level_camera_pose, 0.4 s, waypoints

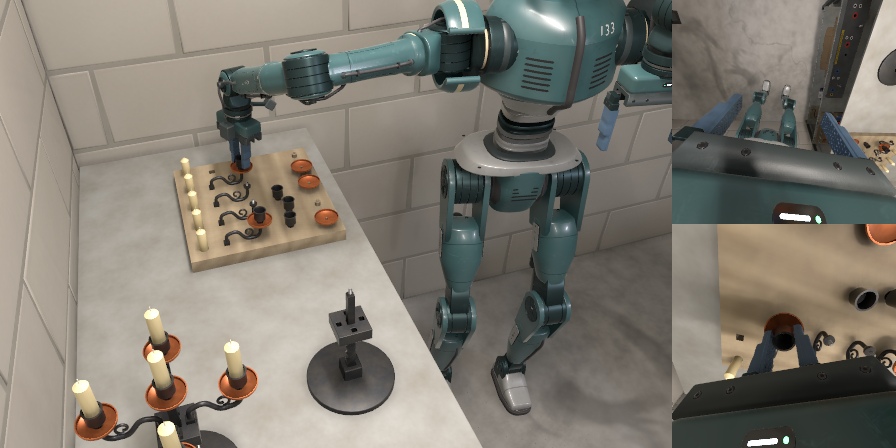R -248 823 1266, -6 100 -1, 72 4 -69, 28. L 477 523 850, 0 100 0, -99 0 -10, 110. Base. Camera 1780, -1 63 78, 100 2 0
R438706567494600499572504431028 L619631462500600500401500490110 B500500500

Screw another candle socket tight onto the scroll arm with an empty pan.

R438706567494600499538501407000
